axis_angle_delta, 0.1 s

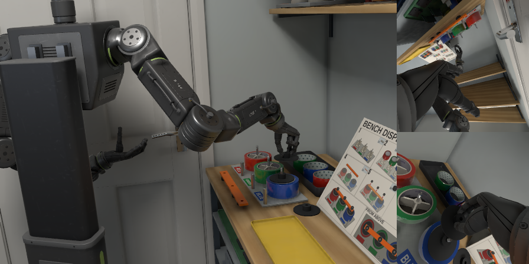R 298 -588 140, -1 -1 -100, 72 -69 0, 17, tips 13 24 104, 20 54 105, 5 55 105, -9 35 47, -18 35 42. L 251 -72 204, 28 -39 88, -1 91 41, 81, tips 13 10 103, 18 -89 104, 3 -90 105, -11 -90 102, -24 -88 86. Base. Camera -1088 -735 607, 92 29 -27, 28 -96 -7

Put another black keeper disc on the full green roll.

right position: 5.5 4.5 0.5; rotation: 0.05 -0.02 1.00 9.5; gripper: 0.3; thumb: 0.2 1.9 -0.7; index: -0.1 -0.9 -0.3; middle: 0.0 -1.0 -0.4; ring: 0.0 0.0 0.0; little: 0.0 0.0 0.0
left thumb: 0.0 0.0 0.0
base: 0.0 0.0 0.0
